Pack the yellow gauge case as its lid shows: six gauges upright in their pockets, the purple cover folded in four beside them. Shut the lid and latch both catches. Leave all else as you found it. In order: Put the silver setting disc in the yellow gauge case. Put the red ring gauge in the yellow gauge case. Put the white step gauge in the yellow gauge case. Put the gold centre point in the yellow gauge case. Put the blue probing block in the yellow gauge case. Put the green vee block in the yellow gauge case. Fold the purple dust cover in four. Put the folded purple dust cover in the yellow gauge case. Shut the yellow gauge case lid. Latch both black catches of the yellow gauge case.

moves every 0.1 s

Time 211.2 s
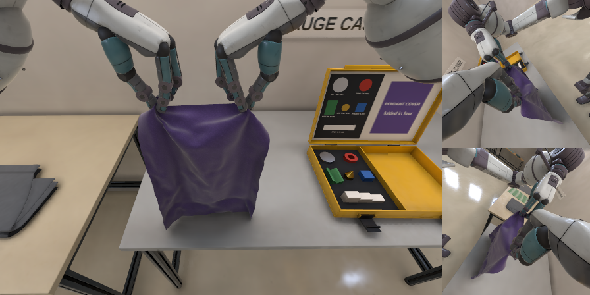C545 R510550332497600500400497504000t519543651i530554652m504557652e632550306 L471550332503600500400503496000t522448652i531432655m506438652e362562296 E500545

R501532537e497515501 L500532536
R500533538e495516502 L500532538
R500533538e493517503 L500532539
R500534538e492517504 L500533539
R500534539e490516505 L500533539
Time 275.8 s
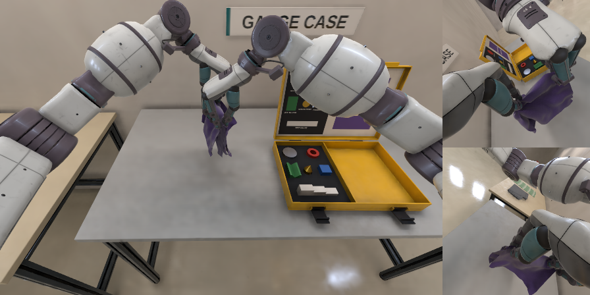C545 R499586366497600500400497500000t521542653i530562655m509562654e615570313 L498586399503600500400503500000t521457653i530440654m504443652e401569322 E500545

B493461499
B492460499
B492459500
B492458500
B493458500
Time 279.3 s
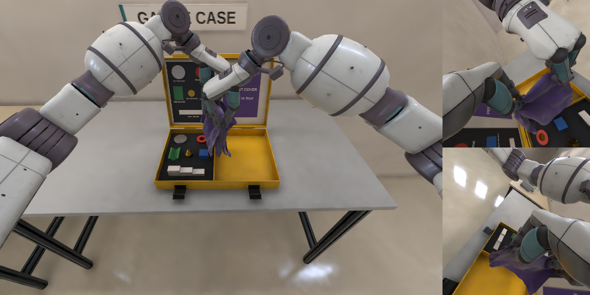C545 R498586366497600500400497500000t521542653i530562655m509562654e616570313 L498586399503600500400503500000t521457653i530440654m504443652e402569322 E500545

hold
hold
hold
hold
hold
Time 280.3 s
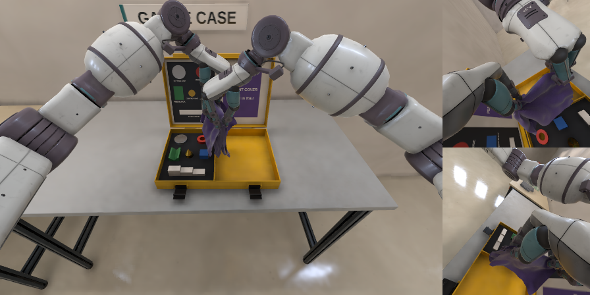C545 R499586366497600500400497500000t521542653i530562655m509562654e616570313 L498586399503600500400503500000t521457653i530440654m504443652e403569322 E500545

hold
hold
hold
hold
hold
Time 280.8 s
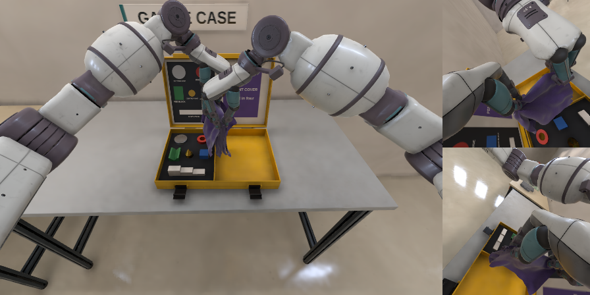C545 R499586366497600500400497500000t521542653i530562655m509562654e616570313 L498586399503600500400503500000t521457653i530440654m504443652e403569322 E500545

hold
hold
hold
hold
hold
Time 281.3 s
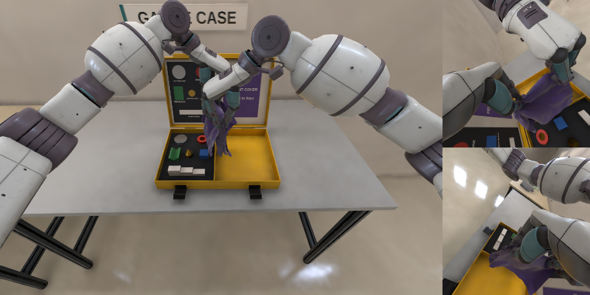C545 R499586366497600500400497500000t521542653i530562655m509562654e616570313 L498586399503600500400503500000t521457653i530440654m504443652e403569322 E500545

hold
R488506500 L490506500
R476513500 L479513500
R464520501 L468519501
R460522502 L465522501
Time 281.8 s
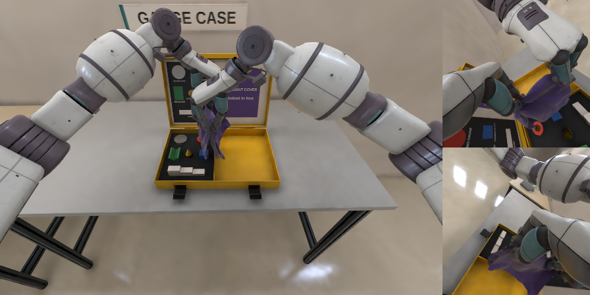C545 R488591366497600500400497500000t521542653i530562655m509562654e611572316 L490591400503600501400503500000t521457653i530440654m504443652e398572319 E500545

R466527500 L471527500499500500500
R477532500500500500500e485513503 L481532500
R491536500 L493535500
R503535500 L503534500500500501500e499512495
R517530499 L517530500500500502500
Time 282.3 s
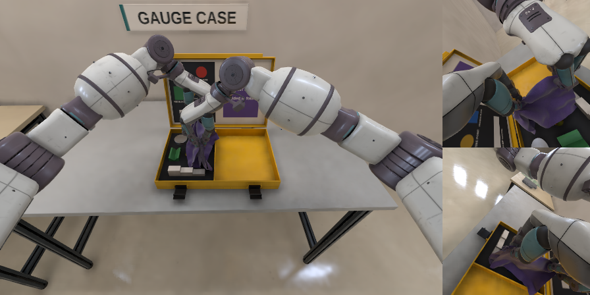C545 R482608366497600499400497500000t521542653i530562655m509562654e604579317 L484608399503600500400503500000t521457653i530440654m504443652e394579315 E500545

R528522499501500502500 L528522500
R536514499500500503500 L537515500500500502500
R540512499500500503500 L540511500501500503500
R540511500500500503500e531504478 L540510500501500503500
R539512500500500503500e530503477 L539511500500500503500
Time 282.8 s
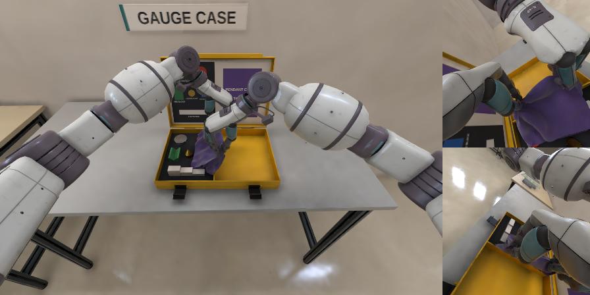C545 R500615366492600500400492500000t521542653i530562655m509562654e618584306 L502615400499600500400499500000t521457653i530440654m504443652e405582319 E500545

R539513500499500504500e528505476 L538513500500499504500
R539513500499500504500e526506475 L538513501501499504500
R538515500500500504500e525507475 L538515500501500505500
R536517500500499505500e523507475 L537516500500500505500
R535519500500500505500 L535518500500500505500
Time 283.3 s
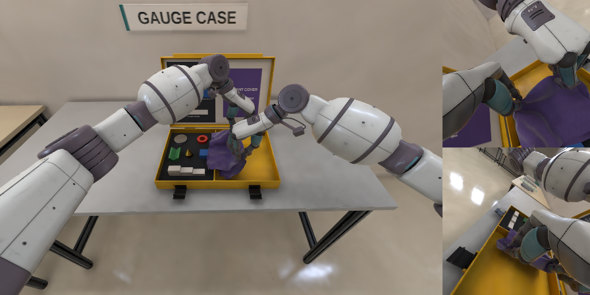C545 R518623366484599500401484499000t521542653i530562655m509562654e631587294 L521623400490600499400490499000t521457653i530440654m504443652e421581324 E500545

R534520500499500505500 L533519501500500505500
R530521499499500504500 L531521500501500505500
R528522500500500504500 L528522500501500504500e526500504
R524523500 L524523500
R522522500500500502500 L521522500500500501500
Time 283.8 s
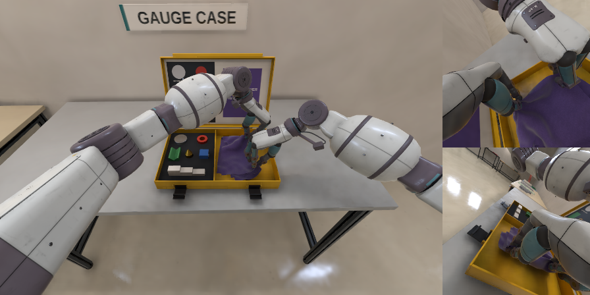C545 R532633366478598500402478500000t521542653i530562655m509562655e638591283 L535633400484599500401484500000t521457653i530440654m504443652e435582327 E500545

R516520499 L516520499500500501500
R511517500 L512516500
R505509500 L505509501
L502503500
hold
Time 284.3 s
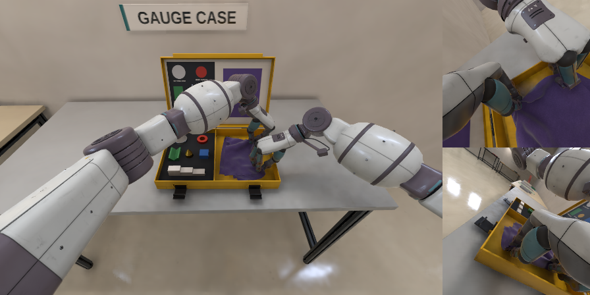C545 R536639366477597500403477500000t521542653i530562655m509562655e640593280 L539639400483599500401483500000t521457653i530440654m504443652e441584326 E500545

hold
hold
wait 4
L499500500t505462484
R499501500t504531488i498482492m498492495 L498500500t504469488i499517492m502504497
R498501500t502513496i499500498m497505499 Lt502487495i500499498m501490500
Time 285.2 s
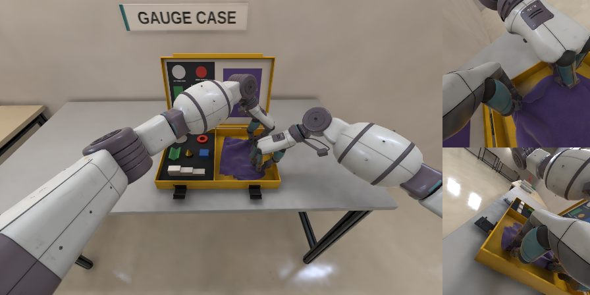C545 R536639366477597500403477500000t521542653i531562655m509562655e640593280 L538639400483599500401483500000t521457653i530439654m504443653e441584326 E500545

R497501500t501497500i499513501m498514500 L498500500t501504500i500486501m501480502
R497501500t501492500i499519500m498515500 L498500500t500509500i500481500m501483501
R497500500t501489501i499519499m499515500 L497500501t500513502i500481500m501483502
R497500500t500493500i500510499m499507500 Lt500507501i500491500m500493501
R498498500t500498500i500502500 L498499500i500498500
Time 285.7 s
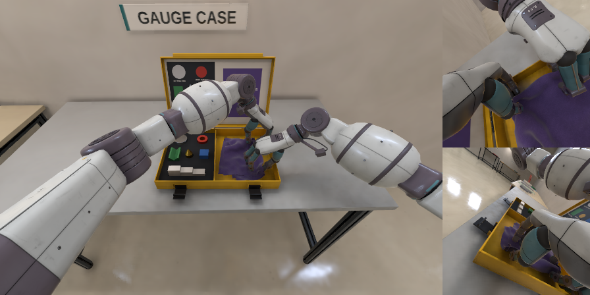C545 R535639366477597500403477500027t522535653i530583654m506581654e639594280 L537639400483599500401483500026t521465653i530418654m506420654e440584326 E500545

R499491500e502494502 L499491499
R499482500t500501500i500498500e503490503 L499482500i500501500m500499500
R499474500i500499500e503488504 L499473501i500501500
R499471499 L499472500
R500469500 L499471499
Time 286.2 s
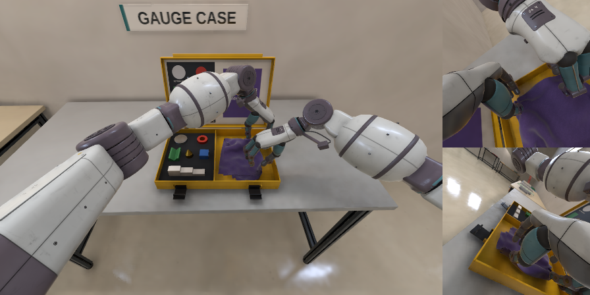C545 R534630366477597500403477500025t522535653i530581654m505581654e640590282 L537630400483599500401483500026t522465653i530419655m506419655e438580328 E500545

R499471501 L499471500m500501500
R499474501 L499473501
R499479500 L499479500
R500488500 L500488500
L500495500
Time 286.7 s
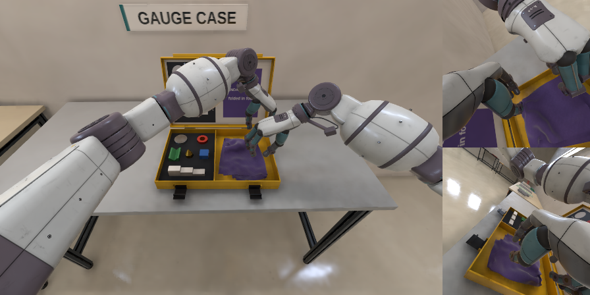C545 R534618366477597500403477500025t522535653i530581654m505581654e641586284 L536618400483599500401483499026t522465653i530419655m506419655e438576329 E500545

hold
hold
hold
R499499500500504500500t500495500i500504500m500504500 L497493498499496499500t500503500i500496500m500496500e493496501
R498499500500507500500t500492500i500508500m500508500 L493486497497491498500t500507500i500493500m500493500
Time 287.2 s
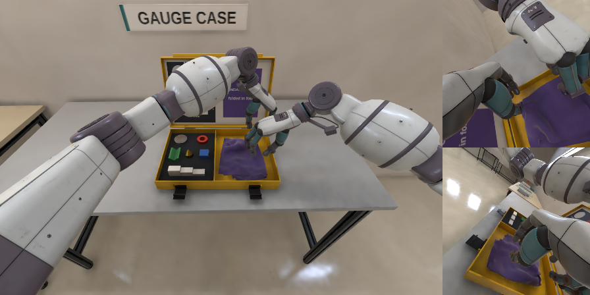C545 R534618366477597500403477501027t522535653i530582655m505582654e641586283 L536617399483599499401483498027t522466653i530419655m506419655e437575329 E500545

R497499500501510500500t500489500i500511500m500510500 L489478496495487498500t500507500i500492500m500492500
R496499499501512501500t500489500i500511500m500511500e510495490 L487475495493484497500t500505500
R497499499501514501500t500489500i500511500m500511500 L486472495493482497500
R497499500501515501500t500488500i500511500m500511500 L486472494493482497500
R497499500501515501500t500488500i500511500m500511500 L486472494493483497500
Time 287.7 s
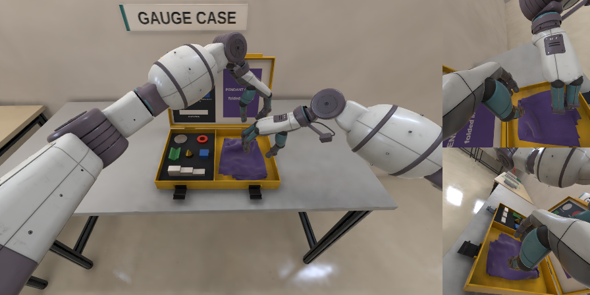C545 R532617367477597506405476522061t521518653i530599655m505599654e646584279 L530605396491598485405487473042t521473653i530411655m506411655e427573328 E500545

R497499500500515501500t500488500i500511500m500511500 L485472494493483497500
R496499500500515501500t500489500i500511500m500511500 L486472494493482497500
R496499500501515500500t500489500i500511500m500511500 L485473494493482497500e478492497
R496499500501515500500t500489500i500510500m500511500 L485472495493482497500
R496499500501515501500t500489500i500510500m500510500 L484472496493482497500
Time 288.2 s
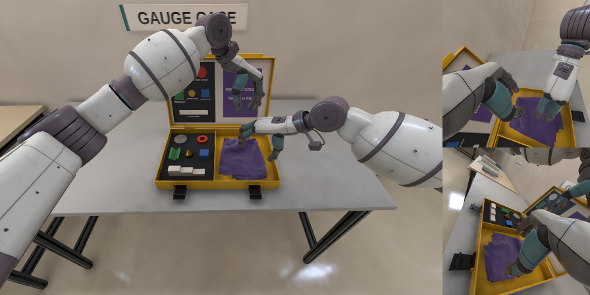C545 R531617367479597511415476546097t521500653i530617655m505617654e649583275 L523590393503596472417487446042t521473653i530411655m506411655e416570327 E500545

R496499500501515501500 L483473499493483496500
R496499501501515500500 L480474502494483496500
R494500502501515500500 L477474506495482495500
R492501502501515500500 L475474510495482494500
R490502503501515500500e493511504 L472474515496482494500
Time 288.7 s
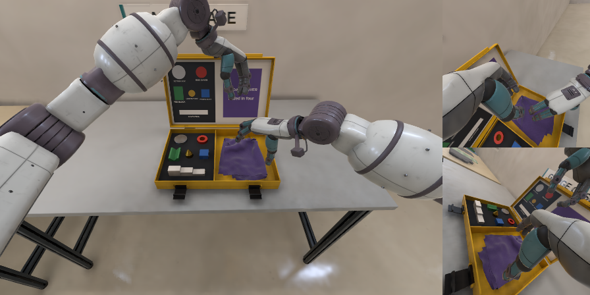C545 R528617368481597517430475567110t521492653i530624655m505623654e648586274 L514576395521592466436487424042t521473653i530411655m506411655e406568324 E500545

R488502505501515500500 L470475518497483493500
R487504507501515500500 L469476520497483493500
R486504508502514500500 L468476521497482493500e479492492
R485504508502515500500 L468475521498482493500
R485504508501515500500 L468475520498482493500
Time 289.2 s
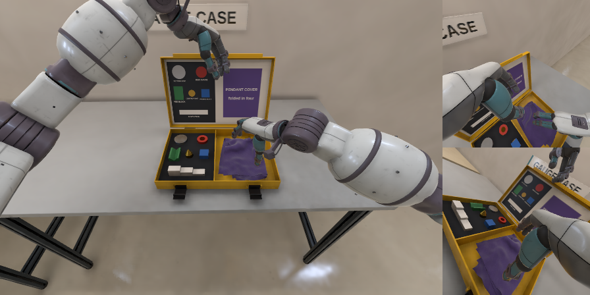C545 R522618371485596523450473582110t521492653i530624655m505623654e640594278 L499563405542586471461488409042t521473653i530411655m506411655e395564320 E500545

R484505507501515499500 L469476520498482493500
R485505509501515499500 L469476521498482493500
R485505508501515499500 L470475522498483493500
R485505508501515499500 L471477524498483493500
R484505508501515499500 L479482534498485494500
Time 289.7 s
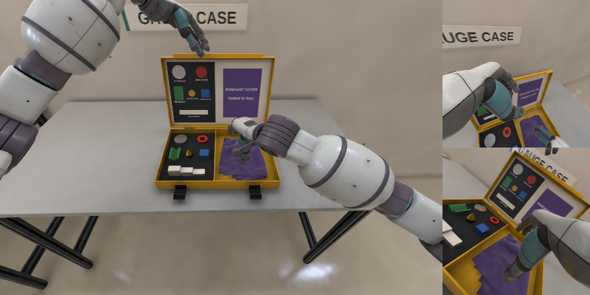C545 R515620376492596527473472592110t521492653i530624655m505623654e627606285 L484550416560579483489487401042t521473653i530411655m506411655e389561317 E500545

R484505508501515499500 L489490545498488496500e516486511
R485505508501514499500 L503500552499493498500e530485518
R487505508501513499500e472511514 L511507553500496499500e537485520
R489505507501511499500 L514509544
R492503505501508499500 L511506532
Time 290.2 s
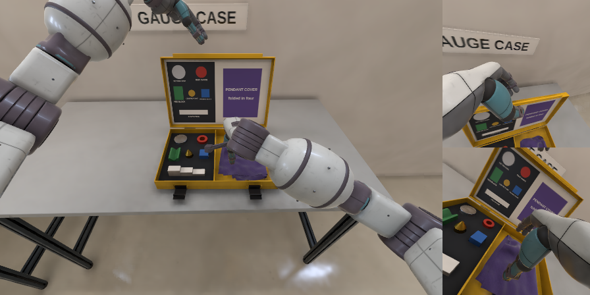C545 R508623380498596529496471596110t521492653i530624655m505623654e611612291 L484550440565575488500485401042t521473653i530411655m506411655e403554325 E500545

R495501502500505499500 L506503517
R498500500500502500500 L502502506
hold
hold
hold
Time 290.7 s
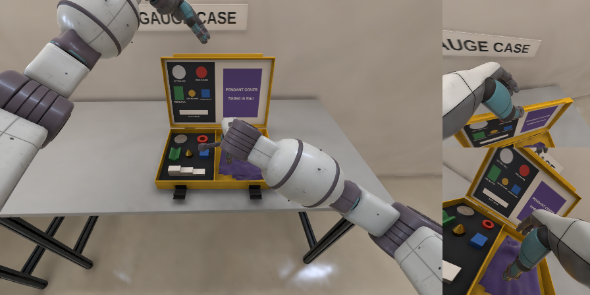C545 R507623380500596529500471596110t521492653i530624655m505623654e609614293 L486550445565576489500486401042t521473653i530411655m506411655e408553327 E500545

hold
R496511500
R492522499
R491528498
R494524499e497508495 L500500500
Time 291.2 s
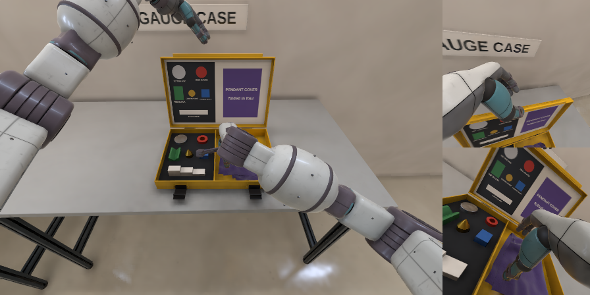C545 R505630380500596529500471596110t521492653i530624655m505623654e607617291 L486551445565576490500486401042t521473653i530411655m506411655e407553327 E500545

R497521500e500505495
R500516500e501504495
R500510500
R501505499
R504502499
